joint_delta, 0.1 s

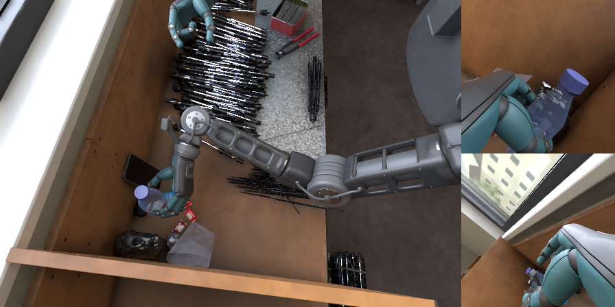R joints 57 32 -51 88 -66 38 -147, 595 29 334, -33 93 -16, 94 34 0, 33, tips 15 14 124, 15 80 126, 6 43 74, -10 41 66. L joints 35 4 -20 71 -54 -98 153, 670 350 125, 72 51 -47, 58 -82 0, 43, tips 15 -17 124, 21 -75 125, 4 -76 125, -13 -74 122. Torso joints 286. Base. Camera 468 478 775, 4 -39 -92, -99 -11 0

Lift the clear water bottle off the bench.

R500500500500500500500499t500500500i500500500m500500500r500500500 L449519466635518507423485t501475494i500516497m500508498r501504499 B500500500
